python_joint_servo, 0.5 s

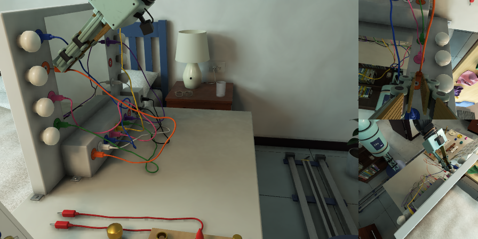R joints -19 47 111 29 -30 -13, 973 229 327, 77 0 -64, 1 100 0, 12. Torso joints 327. Camera 585 869 479, 17 -90 -41, -98 -17 -2
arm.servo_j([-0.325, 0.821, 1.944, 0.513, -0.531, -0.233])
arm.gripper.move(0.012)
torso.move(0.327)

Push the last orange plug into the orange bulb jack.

arm.servo_j([-0.324, 0.822, 1.944, 0.514, -0.532, -0.233])
arm.gripper.move(0.000)
